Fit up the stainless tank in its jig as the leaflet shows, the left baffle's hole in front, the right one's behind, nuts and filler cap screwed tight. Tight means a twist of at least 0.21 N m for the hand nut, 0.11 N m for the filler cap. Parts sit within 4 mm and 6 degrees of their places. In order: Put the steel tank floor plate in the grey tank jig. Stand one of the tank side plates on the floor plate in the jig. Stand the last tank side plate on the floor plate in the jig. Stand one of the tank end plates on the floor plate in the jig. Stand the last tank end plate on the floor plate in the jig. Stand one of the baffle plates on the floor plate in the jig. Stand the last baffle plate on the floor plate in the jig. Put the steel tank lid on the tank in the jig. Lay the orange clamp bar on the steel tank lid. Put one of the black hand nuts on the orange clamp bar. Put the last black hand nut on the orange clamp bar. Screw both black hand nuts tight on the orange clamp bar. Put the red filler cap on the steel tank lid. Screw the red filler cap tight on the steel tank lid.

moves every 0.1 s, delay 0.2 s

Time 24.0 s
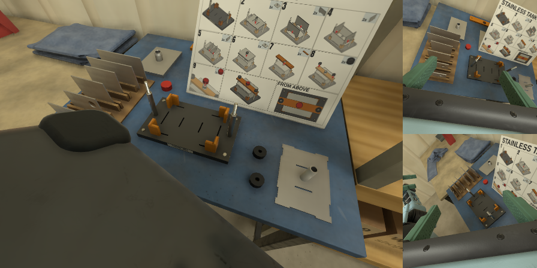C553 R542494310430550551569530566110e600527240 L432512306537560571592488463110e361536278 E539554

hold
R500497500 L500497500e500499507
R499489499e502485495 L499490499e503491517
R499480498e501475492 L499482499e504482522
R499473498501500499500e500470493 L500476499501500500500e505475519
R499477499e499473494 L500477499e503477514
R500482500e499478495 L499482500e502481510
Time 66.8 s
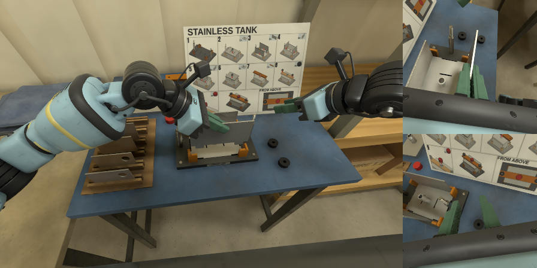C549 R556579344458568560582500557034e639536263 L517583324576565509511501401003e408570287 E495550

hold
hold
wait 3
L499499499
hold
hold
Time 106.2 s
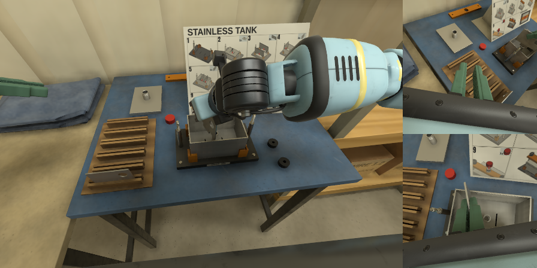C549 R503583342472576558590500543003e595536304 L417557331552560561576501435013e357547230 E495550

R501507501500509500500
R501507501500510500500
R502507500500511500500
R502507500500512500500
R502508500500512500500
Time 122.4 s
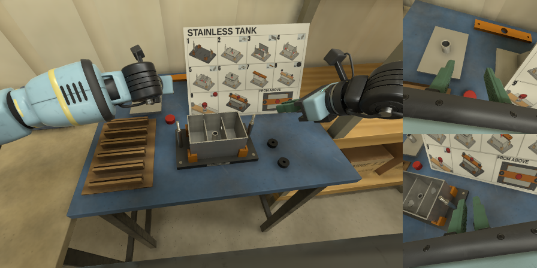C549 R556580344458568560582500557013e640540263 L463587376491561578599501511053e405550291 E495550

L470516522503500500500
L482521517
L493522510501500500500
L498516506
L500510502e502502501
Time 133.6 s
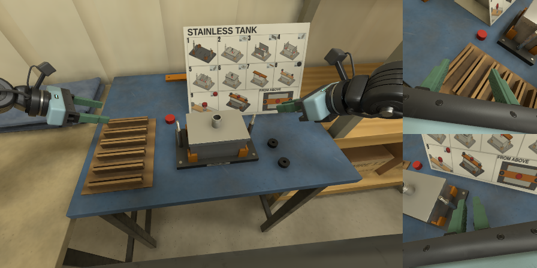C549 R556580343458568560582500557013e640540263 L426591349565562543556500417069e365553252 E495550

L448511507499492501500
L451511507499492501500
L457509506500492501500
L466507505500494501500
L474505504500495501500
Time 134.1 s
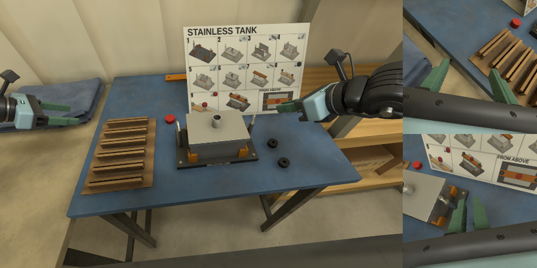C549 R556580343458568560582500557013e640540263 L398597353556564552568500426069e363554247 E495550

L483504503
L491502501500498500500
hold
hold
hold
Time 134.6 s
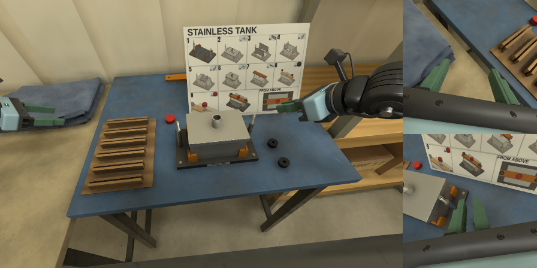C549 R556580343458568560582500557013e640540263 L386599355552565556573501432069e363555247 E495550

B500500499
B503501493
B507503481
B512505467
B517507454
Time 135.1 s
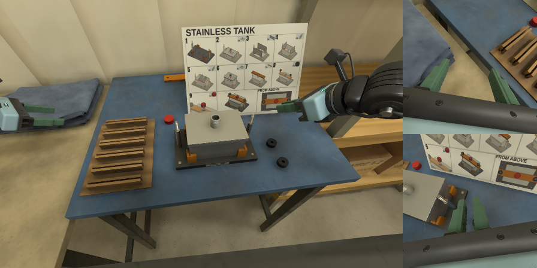C549 R556580344458568560582500557013e639540264 L385599355551565556574501432069e362555246 E495550

B521508444
B524509435
B526510429
B528511425
B528510426
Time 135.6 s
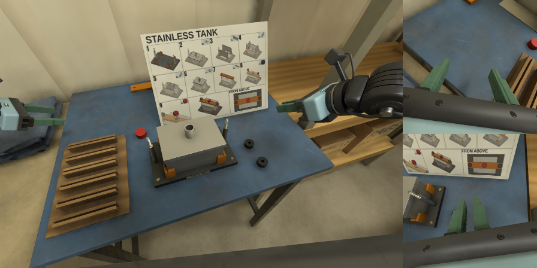C549 R556580344458568560582500557013e639540265 L386599355552565556573501432069e362555242 E495550

B527510428
B525509433
B522508440
B518507449
B514506461
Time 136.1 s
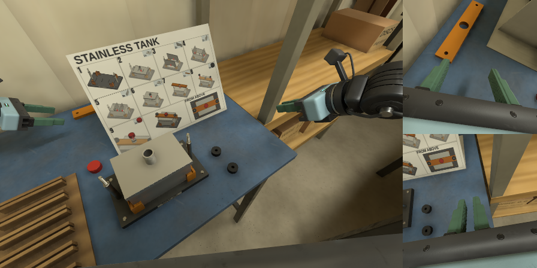C549 R556580343458568560582500557013e639540265 L386600355552565556573500432069e363555242 E495550

B509504475
B504502489
hold
hold
hold
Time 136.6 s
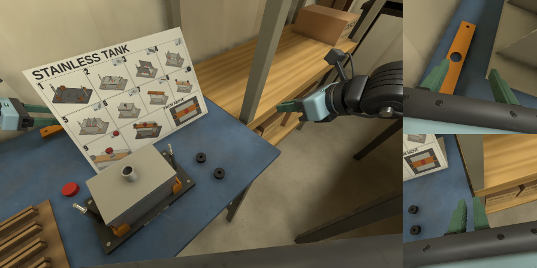C549 R556580343458568560582500557013e640540262 L386600354551565556573500432069e363555247 E495550

hold
L499504507
L499507514
L500511520
L501515523
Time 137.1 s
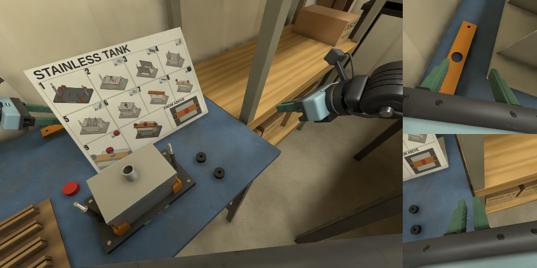C549 R556580344458568560582500557013e640540263 L385600357551565556573501432069e363555248 E495550

L502517521
L504517517
L505517514
L506518511
L505516509
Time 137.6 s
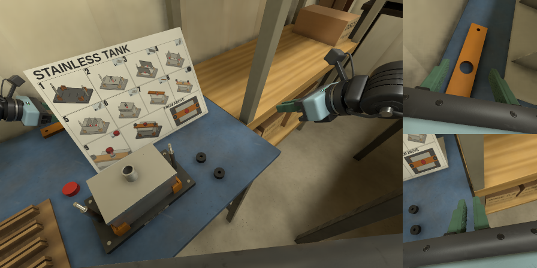C549 R556580343458568560582500557013e640540263 L387608367552565556573500432069e371560260 E495550

L504512506
L503506503
hold
hold
L499500500500500500460
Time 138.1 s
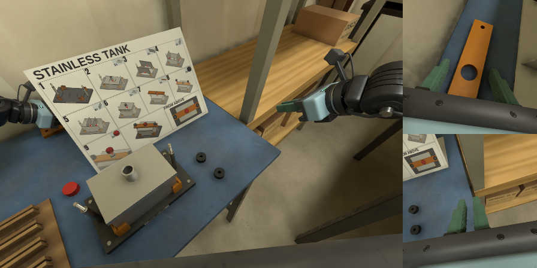C549 R556580343458568560582500557013e640540263 L389614371552565556573501432069e376564265 E495550

L499501500500500500460
L500500500500500500460
L501500500500500500460
L500500500500500500490
L500500500500500500490
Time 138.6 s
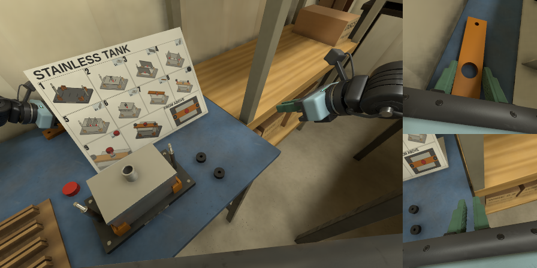C549 R556580344458568560582500557013e639540263 L389615371551565556573501432044e376564265 E495550

L500500500500500500490
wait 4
L500493500
L500484499
L496475495
L493472488
L489474484
L489478483
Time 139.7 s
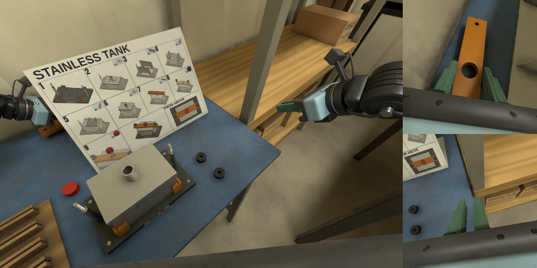C549 R556580343458568560582500557013e640540263 L388609369551565556573501432044e373561263 E495550

L491483486
L494488490
L497493495
hold
hold
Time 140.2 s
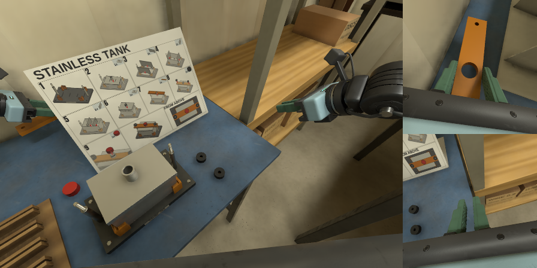C549 R556580344458568560582500557013e640540263 L383599362551565556573501432044e367556255 E495550

hold
B497498504
B491492516
B483483532
B476475547
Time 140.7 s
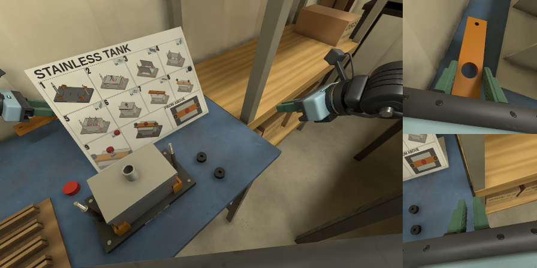C549 R556580343458568560582500557013e640540262 L383599362551565556573501432044e367556255 E495550

B471470556
L502498498 B469468559
B471470556
B476475548
B482482535
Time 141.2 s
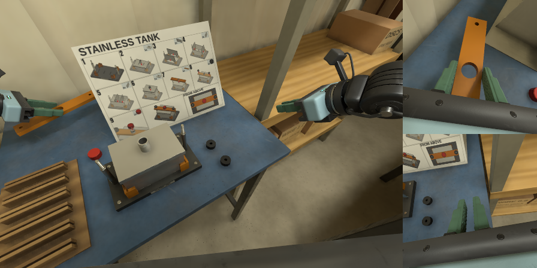C549 R556580344458568560582500557013e639540262 L383598362551565556573501432044e366556259 E495550

L499501502 B491491518
hold
hold
hold
hold
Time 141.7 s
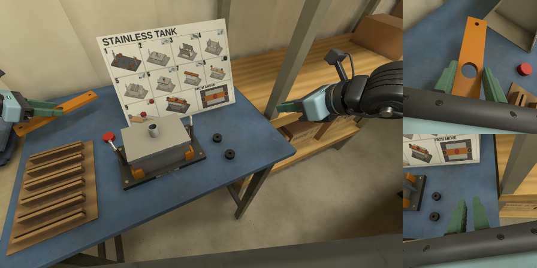C549 R556580344458568560582500557013e640540263 L383598362551565556573501432044e366556254 E495550

hold
hold
hold
L500491500
L501482499
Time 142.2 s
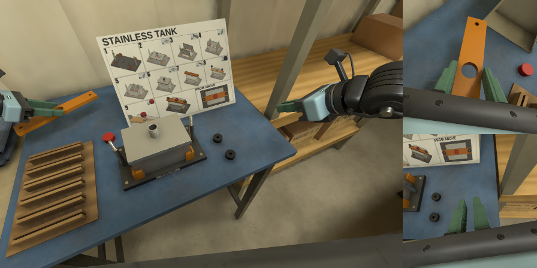C549 R556580343458568560582500557013e640540263 L383599362551565556573501432044e366556254 E495550

L504473497
L509469493500502500500
L520470485500504500500
L531476476500505499500
L538484470501506499500
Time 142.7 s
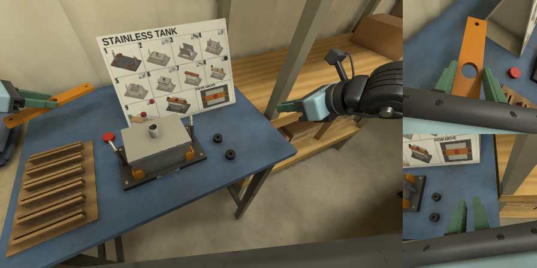C549 R556580343458568560582500557013e640540263 L386587359552565555572501431044e365552252 E495550

L541490468501506500500
L543494468500507500500
L544495470499507499500
L545495473500507499500
L547495476500507500500
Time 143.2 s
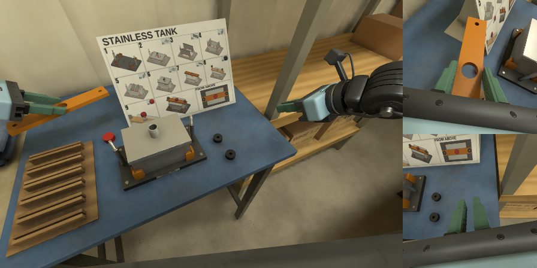C549 R556580344458568560582500557013e640540263 L407581343558565550564501424044e360549241 E495550

L549494479500507500500e501496504
L551494483500507499500e503498510
L552494487500507499500e505500516
L552495490500507499500e508502522
L552494494500507500500e511501528
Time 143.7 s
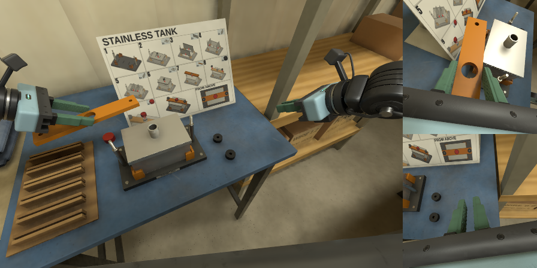C549 R556580344458568560582500557013e640540263 L433578332564565542555501416044e360548241 E495550

L552494496500507500500e514500532
L549495497500506499500
L544495497500505499500
L535499497500504500500
L526504498501503500500
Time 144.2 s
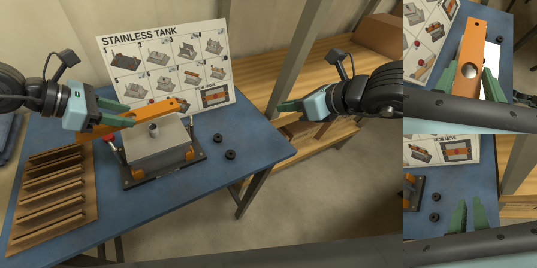C549 R556580343458568560582500557013e639540263 L460575329568565534544501410044e366548255 E495550

L515509499501502499500
L506511499
L500507500
L500502500
hold
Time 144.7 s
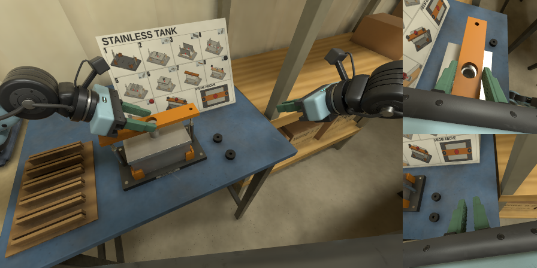C549 R556580343458568560582500557013e640540263 L470579328570564532541501409044e371550263 E495550

hold
hold
L499501499
L499504499
L500505500
L500505500
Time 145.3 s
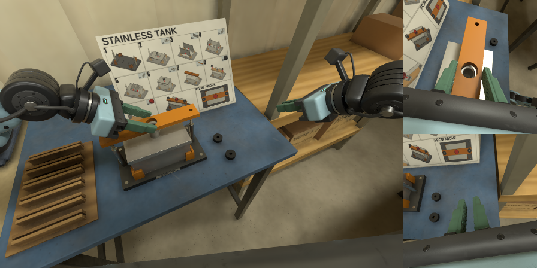C549 R556580343458568560582500557013e640540263 L470580328570564532541501409043e371551263 E495550

L500505500
L500505499
L500505499
L500505500
L500505500
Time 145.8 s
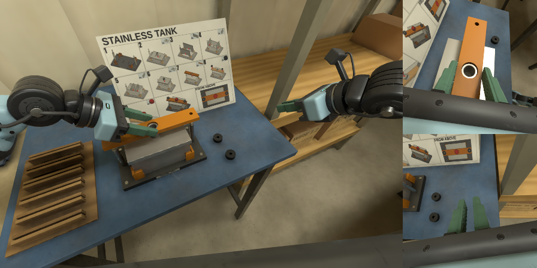C549 R556580343458568560582500557013e640540263 L470583328570564532540501409043e371552263 E495550

L500505500
L500505500
L500505500
L500504499
L500504500
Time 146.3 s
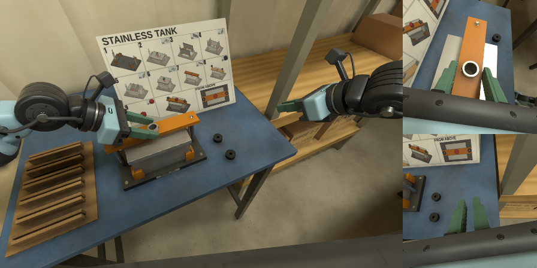C549 R556580343458568560582500557013e640540263 L470586328570564532540501409043e371553263 E495550

L499505500
L500505500
hold
L500501500
hold
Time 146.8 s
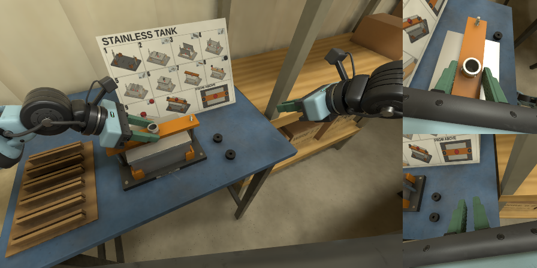C549 R556580343458568560582500557013e640540263 L470589328570564532540501409044e371555262 E495550

hold
L500499500
hold
hold
hold
L500500500500500500516
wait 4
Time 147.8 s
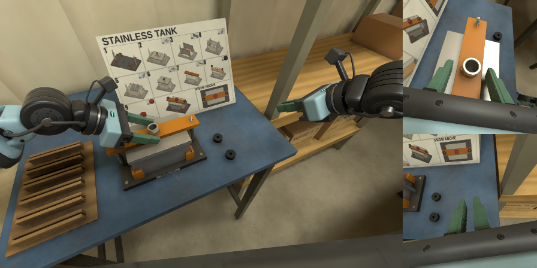C549 R556580343458568560582500557013e640540263 L470589328570564532540501409060e371555262 E495550

hold
R502494502500498500500 L497493499
R504487504500496500500 L494485497500501500497
R506480506500494500500 L496476495499500502500
R509476508500492500500 L503474495497500505500
R511472509500491500500 L520484497495499510500
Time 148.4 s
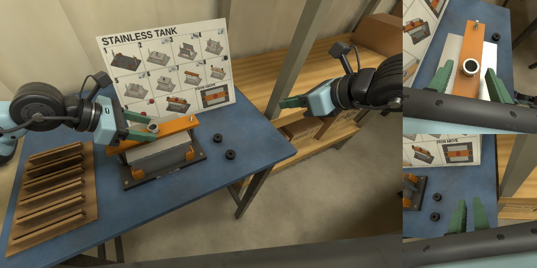C549 R557576344456568558580500560013e640540262 L469585327570565531540501408057e370554261 E495550

R511470510500490500500 L535498500492498514500
R510473509500491500500 L543505502491498517500e545480549
R508476508500492500500 L545506501491498517500e552477547
R506482506500494500500 L544505500492498517500
R504488504500496500500 L543504500492498517500
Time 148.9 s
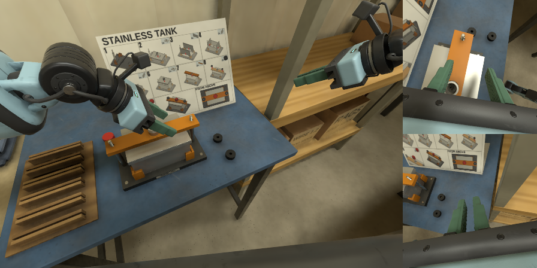C549 R563561349447568550569500573013e640537262 L483580326552582524543500410057e383545277 E495550

R502494502500498500500 L543504500492498517500
R501497501 L544504499492498517500
L543505499491498517500
L542506500492498517500
L538516500493498515500
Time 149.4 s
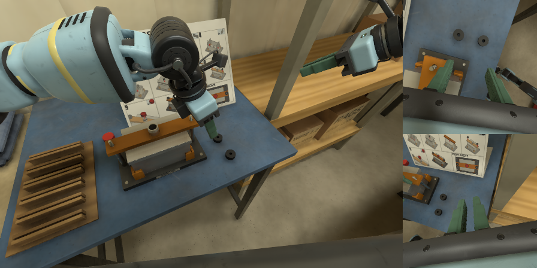C549 R564557351444568547565500576013e639536264 L507583327522597512547500411057e417535295 E495550

L533527499494499512500
L521533499496499508500
L510532500
L502526501500500501500
L500518501
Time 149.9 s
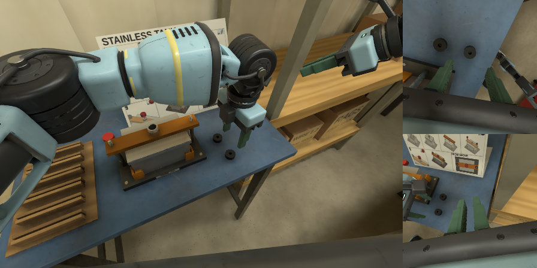C549 R564557351444568547565500576013e638536264 L523595327499600501549501413057e450536298 E495550

L500509500
hold
L500501500
hold
L500501500
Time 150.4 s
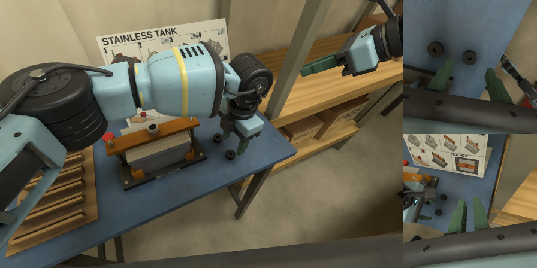C549 R564557351444568547565500576013e639536264 L523601327499600501549502413057e452540298 E495550

L500506500500501500500
L500512500500502500500
L500518500500502500500
L500520500
L500520500500501500500
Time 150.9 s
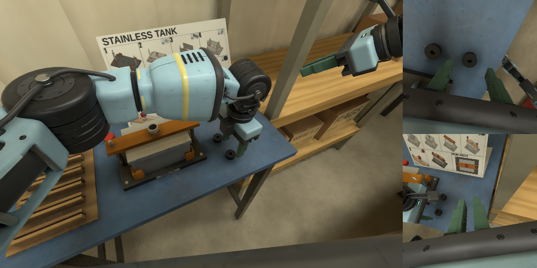C549 R564557351444568547565500576013e639536264 L523605327499600501547502412057e453542298 E495550

L500519500
L499516501
L500512501
L500507500
hold
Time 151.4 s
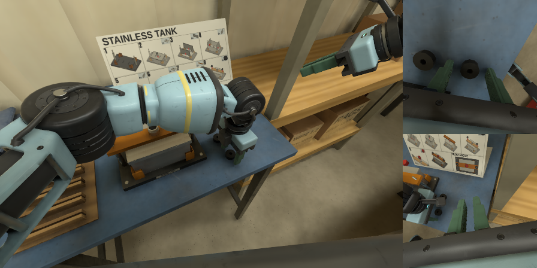C549 R564557351444568547565500576013e639536264 L523615327499600501546502411057e453548297 E495550

hold
L499500500500500500460
L500500500500500500460
L500500500500500500460
L500500500500500500467
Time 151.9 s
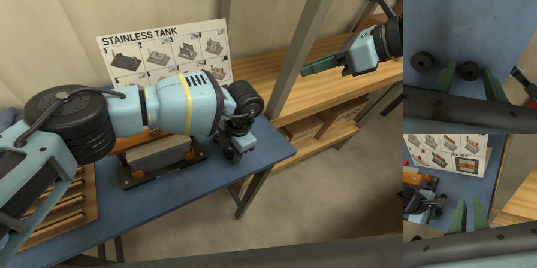C549 R564557351444568547565500576013e639536264 L523616327499600501546502411040e453549297 E495550

hold
hold
L500491500
L500482500
L500473500
L499467500
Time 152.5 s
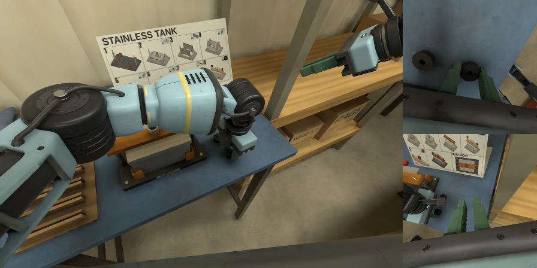C549 R564557351444568547565500576013e639536264 L523614327499600501546502411030e453548297 E495550

L495459500
L491454499
L482454498
L472458496
L463467495e463478499
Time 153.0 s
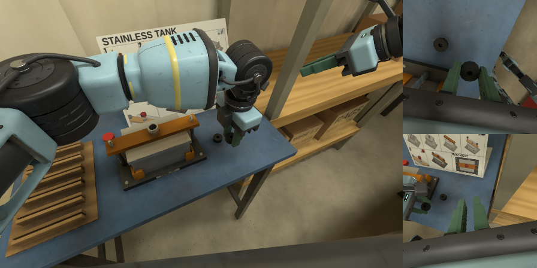C549 R564557351444568547565500576013e639536264 L520593327499600501546502411030e450537298 E495550

L456475495
L451485494499499500500
L449492494
L448497494
L448498494
